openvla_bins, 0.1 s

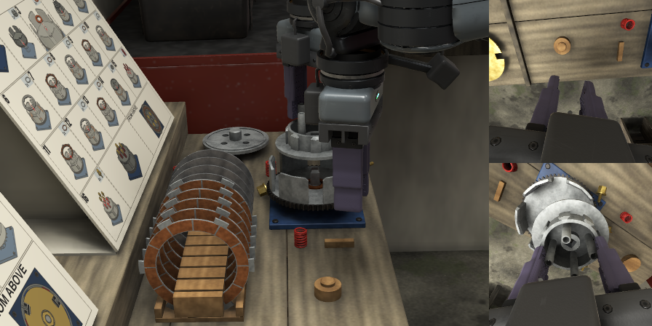R 95 -65 1002, 5 91 40, -66 -28 70, 60. L 113 30 798, 5 92 40, 30 -39 87, 29. Base. Camera 468, -5 -92 -40

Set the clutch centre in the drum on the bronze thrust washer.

128 130 126 128 128 128 146 128 128 128 128 128 128 79 128 128 128
